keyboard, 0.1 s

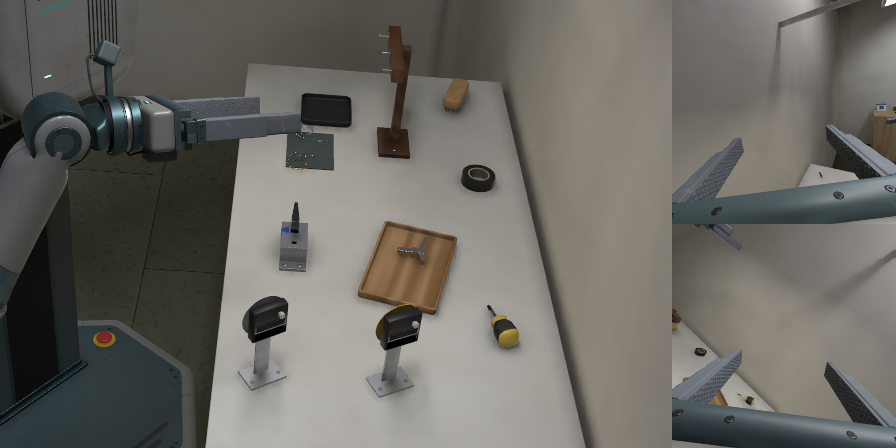R -13 750 1167, 92 7 38, 37 -40 -84, 128. L 215 584 1628, 49 7 -87, -87 -3 -50, 128. Camera 1204, 6 62 79, 100 -9 0

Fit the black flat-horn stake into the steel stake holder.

R> d1 f3 w4 j1
